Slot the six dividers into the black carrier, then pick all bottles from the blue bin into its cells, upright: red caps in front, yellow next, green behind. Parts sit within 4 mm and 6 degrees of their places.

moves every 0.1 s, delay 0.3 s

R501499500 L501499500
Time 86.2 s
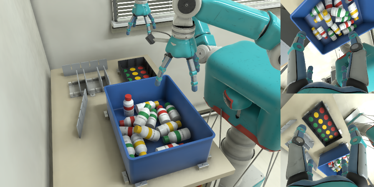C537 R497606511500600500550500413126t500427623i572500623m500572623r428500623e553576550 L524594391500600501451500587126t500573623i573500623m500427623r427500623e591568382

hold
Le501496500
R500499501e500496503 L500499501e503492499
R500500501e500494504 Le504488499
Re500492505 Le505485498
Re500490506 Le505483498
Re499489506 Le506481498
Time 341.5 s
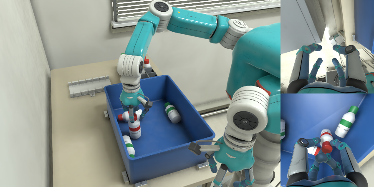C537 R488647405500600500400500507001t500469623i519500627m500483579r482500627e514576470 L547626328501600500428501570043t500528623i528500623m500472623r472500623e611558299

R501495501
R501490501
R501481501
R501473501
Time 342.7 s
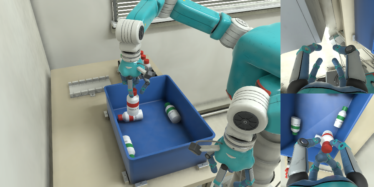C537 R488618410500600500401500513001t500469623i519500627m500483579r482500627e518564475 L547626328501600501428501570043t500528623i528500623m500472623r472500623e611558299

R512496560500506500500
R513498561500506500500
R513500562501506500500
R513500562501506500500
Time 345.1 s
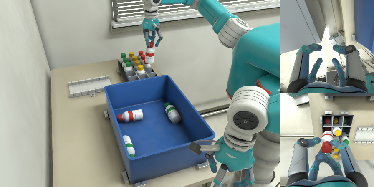C537 R508620504500600500411500545001t500469623i519500627m500483579r482500627e569577542 L547625328501600500428501570043t500528623i528500623m500472623r472500623e611558299

R502515500
R501514500
R501513500
R501511500
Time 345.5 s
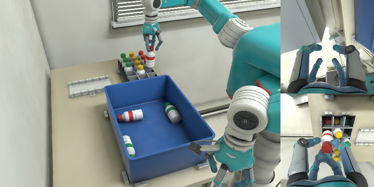C537 R508626504500600500411500545001t500469623i519500627m500483579r482500627e569577542 L547625328501600500428501570043t500528623i528500623m500472623r472500623e611558299

R501510500
R500508500e499502500
R500507500e498504500
hold
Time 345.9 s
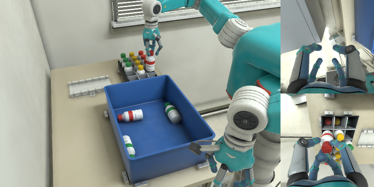C537 R508632504500600500411500545001t500469623i519500627m500483579r482500627e570577542 L547625328501600500428501570043t500528623i528500623m500472623r472500623e611558299

R501500500
hold
hold
R500509502499500498500
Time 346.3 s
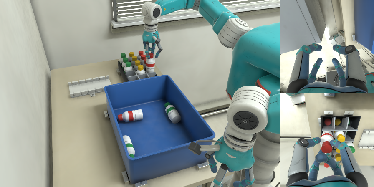C537 R508635504500600500411500545001t500469623i519500627m500483579r482500627e569578542 L547625328501600500428501570043t500528623i528500623m500472623r472500623e611558299

R498519502498500497500
R497525502497500496500
R498526502497500496500
R499523501
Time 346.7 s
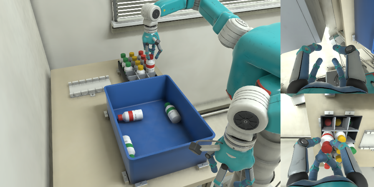C537 R508638504502600499411502545001t500469623i519500627m500483579r482500627e569578542 L547625328501600500428501570043t500528623i528500623m500472623r472500623e611558299

R500518501
R501509501500500500500
R501502500
hold
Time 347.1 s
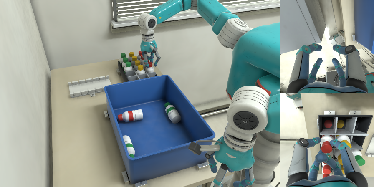C537 R507649504506600496411507545001t500469623i519500627m500483579r482500627e565577540 L547626328501600500428501570043t500528623i528500623m500472623r472500623e611558299

hold
Ri505500501r496500501
Ri506500500r493500500
Rr494500500
Ri505500500
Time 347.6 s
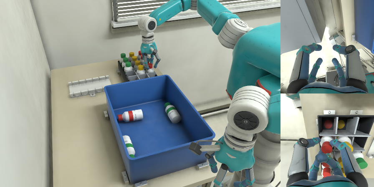C537 R507650504506600496411507545001t500469623i519500627m500483579r482500627e565576540 L547625328501600500428501570043t500528623i528500623m500472623r472500623e611558299

Ri503500499r497500499
Ri503500499r497500499
Ri503500499r497500499
Ri502500499r498500499
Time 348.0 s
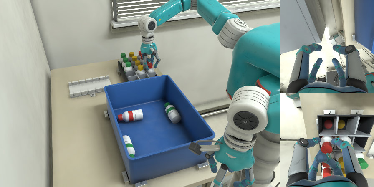C537 R507651505506600496411507545001t500469623i525500627m500483579r476500627e565577540 L547626328501600500428501570043t500528623i528500623m500472623r472500623e611558299

Ri500500499r500500499
Ri499500498r501500498
Ri498500498
hold
R500497501
R500487501
R501475500
R501460499500501500500e506504503
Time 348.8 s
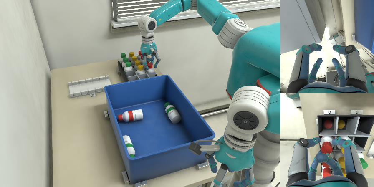C537 R507650504506600496411507545001t500469623i525500624m500483579r475500624e565577540 L547625328501600500428501570043t500528623i528500623m500472623r472500623e611558299

R500452495501506500500e502503501
R495462482504521503500
R490480468507536505500
R488492461507544507500
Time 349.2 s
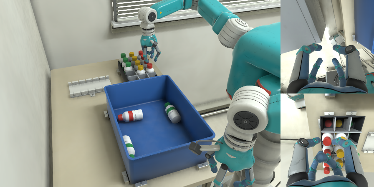C537 R507638504506600496412507546001t500469623i525500623m500483579r475500624e567577541 L547625328501600500428501570043t500528623i528500623m500472623r472500623e611558299

R488498460506546508500
R489500460505546510500
R488500460504546511500
R488500460502546513500
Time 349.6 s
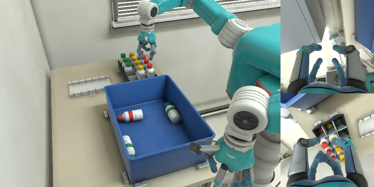C537 R502630491498600504447495585001t500469623i525500623m500483579r475500624e559574537 L547626328501600500428501570043t500528623i528500623m500472623r472500623e611558299

R488500460501546514500e466488468
R488500460500546515500
R488499460499546517500
R489501461498544517500
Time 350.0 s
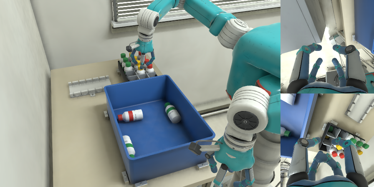C537 R496631473487598515513486598001t500469623i525500623m500483579r475500624e544570527 L547626328501600500428501570043t500528623i528500623m500472623r472500623e611558299

R488501461496544519500
R488500461495543520500e476494454
R489500460494542521500e479495451
R489500460493542522500e482498450
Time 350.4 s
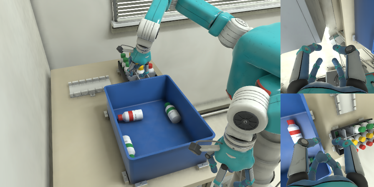C537 R490631456477594526573499568001t500469623i525500623m500483579r475500624e530566510 L547626328501600500428501570043t500528623i528500623m500472623r472500623e611558299

R489502462493539522500e485501451
R491507469494531519500
R494513479495522514500
R497512490497512508500
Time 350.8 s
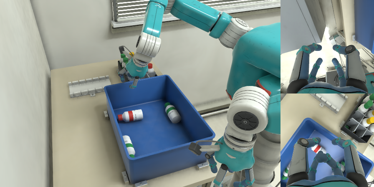C537 R485632439468587536595530512001t500469623i525500623m500483579r475500624e521564490 L547626328501600500428501570043t500528623i528500623m500472623r472500623e611558299

R500509497498505503500
R501504500499501501500
R501501500
hold
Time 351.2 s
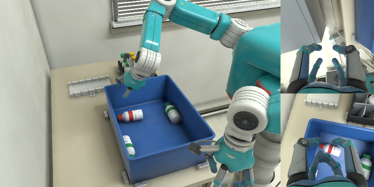C537 R482637431464583541587546485001t500469623i525500623m500483579r475500624e517567476 L547626328501600500428501570043t500528623i528500623m500472623r472500623e611558299

hold
hold
R497510501
R494522501
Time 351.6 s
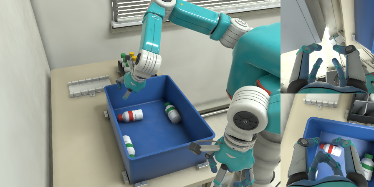C537 R482638431463584541587546484001t500469623i525500623m500483579r475500624e516568476 L547626328501600500428501570043t500528623i528500623m500472623r472500623e611558299

R491533501
R489537500
R492534501
R496528501
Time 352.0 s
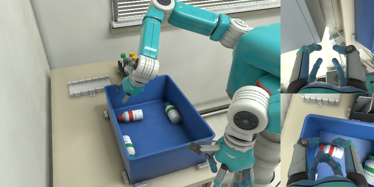C537 R480644431463584541587546484001t500469623i525500623m500483579r475500624e515570475 L547626328501600500428501570043t500528623i528500623m500472623r472500623e611558299

R500521501
R504516501
R509508502
R514501503
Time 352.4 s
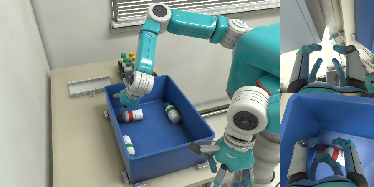C537 R477659432463583541587546484001t500469623i525500623m500483579r475500624e513579472 L547626328501600500428501570043t500528623i528500623m500472623r472500623e611558299

R515495504r497500501e502492505
R514489504500499499500r496500501
R511482501498496497500
R509478498495493493500r499500500
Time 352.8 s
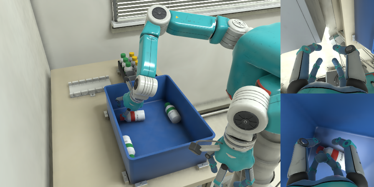C537 R480662432463583541587546484001t500469623i525500623m500483579r477500623e513581472 L547626328501600500428501570043t500528623i528500623m500472623r472500623e611558299

R511485497492488489500r501500500
R513494495490483488500
R514499495488481488500
R515499495488481488500
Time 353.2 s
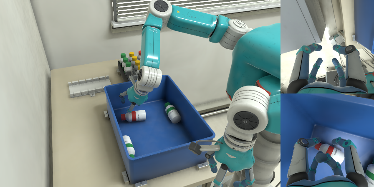C537 R485655432466588534591539489001t500469623i525500623m500483579r473500624e514576477 L547625328501600501428501570043t500528623i528500623m500472623r472500623e611558299

R514499495488482490500
R512499496489484492500
R508499497492489495500
R505499499496494497500
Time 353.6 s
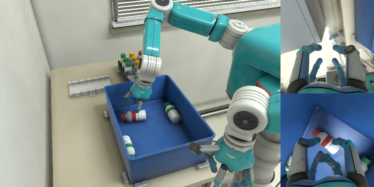C537 R491655429477597510597522510001t500469623i525500623m500483579r475500623e517575488 L547625328501600500428501570043t500528623i528500623m500472623r472500623e611558299

R503498499498498499500
R501498500499499500500
hold
hold
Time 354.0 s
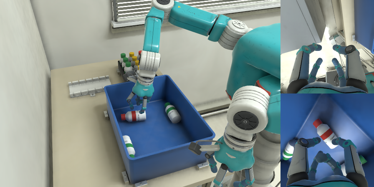C537 R494655427483598497596517522001t500469623i525500623m500483579r475500623e518576495 L547626328501600500428501570043t500528623i528500623m500472623r472500623e611558299

R501499500
hold
R500499500
R492502501499502501500
R483506501499504503500e497503494
R473510501499505505500e496503492
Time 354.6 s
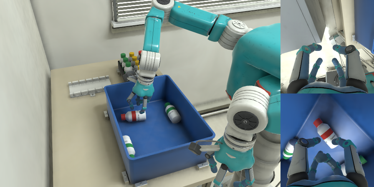C537 R494656427483598496596518523001t500469623i525500623m500483579r475500623e519576495 L547626328501600500428501570043t500528623i528500623m500472623r472500623e611558299

R469513500499506505500e495507491
R474516501499505504500
R482517500499503503500
R490516500
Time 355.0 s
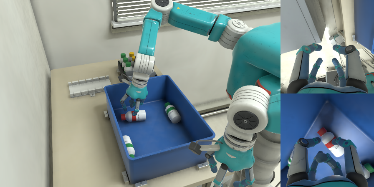C537 R485659427478597496596522517001t500469623i525500623m500483579r475500623e518577493 L547625328501600500428501570043t500528623i528500623m500472623r472500623e611558299

R495513500
R498507500
hold
hold
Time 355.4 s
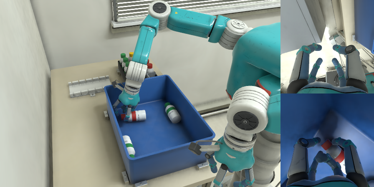C537 R478667427475597497596525513001t500469623i525500623m500483579r475500623e516582490 L547626328501600500428501570043t500528623i528500623m500472623r472500623e611558299

hold
Ri495500501r505500501
hold
Ri495500501r505500501
Ri495500501r505500501
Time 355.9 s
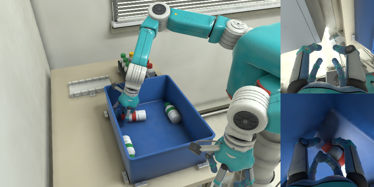C537 R478668427475597496596526513001t500469623i525500623m500483579r475500623e515583489 L547625328501600500428501570043t500528623i528500623m500472623r472500623e611558299

Ri495500501r505500501
R501499500i494500500r506500500
Ri493500499r507500499
Ri491500498r509500498
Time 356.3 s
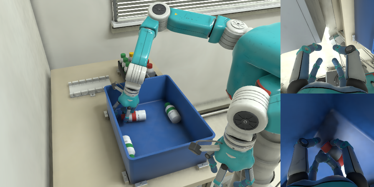C537 R478668427475597496596526513001t500469623i520500625m500483579r480500625e515583489 L547626328501600500428501570043t500528623i528500623m500472623r472500623e611558299

Ri491500497
hold
Rr508500497
hold
